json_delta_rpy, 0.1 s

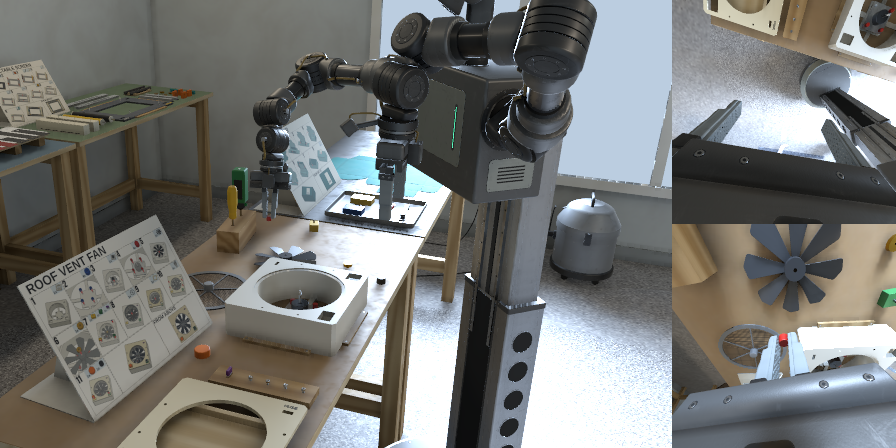R 415 -404 166, 13 24 -96, -89 46 0, 13. L 398 316 457, 0 0 -100, -61 -79 0, 110. Base. Camera 930 1347 878, -35 -86 -38, -93 37 3

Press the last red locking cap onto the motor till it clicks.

{"right": {"position": {"x": 3.2, "y": 27.4, "z": -0.4}, "rotation": {"roll": 0.0, "pitch": 0.2, "yaw": 9.0}, "grip": 0.00}}
